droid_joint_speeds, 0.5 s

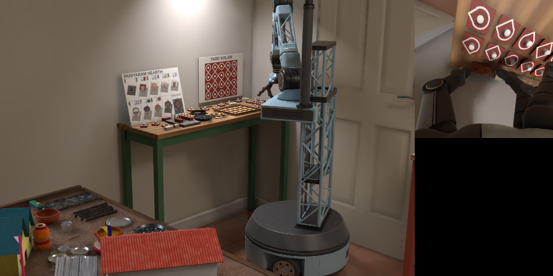R joints 59 28 -9 118 -1 23 -60, 293 -571 57, 1 -20 -98, 100 -9 3, 57, tips 0 -41 176, 30 124 157, 0 39 178, -30 124 157. Torso joints 474. Base. Camera -699 3164 770, 36 -90 -25, -93 -37 0

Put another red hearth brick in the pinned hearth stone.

[0.08, 0.13, 0.03, -0.05, 0.02, -0.09, -0.05, 0.66, 0.000, 0.008, 0.000, 0.000, 0.000, 0.000, 0.000, -0.008, 0.000, 0.000, 0.000, 0.000, 0.000, 0.000, 0.000, 0.000]
